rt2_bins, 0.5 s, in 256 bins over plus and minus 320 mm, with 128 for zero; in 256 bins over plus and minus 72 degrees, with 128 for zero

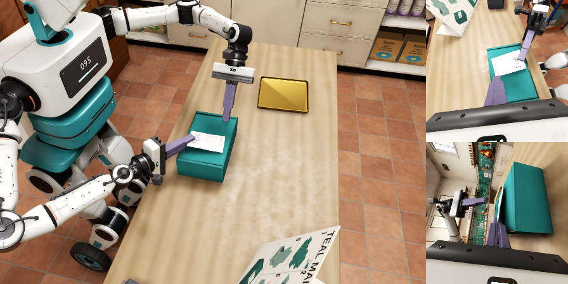R 466 7 90, 44 89 -14, -6 -13 -99, 0. L 558 97 135, 4 -57 -82, -100 -7 0, 0. Base. Camera 793 -677 889, -23 64 -73, 94 34 -1

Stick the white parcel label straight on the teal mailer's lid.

0 128 135 131 128 128 122 255 128 128 128 128 128 128 254 128 128 128
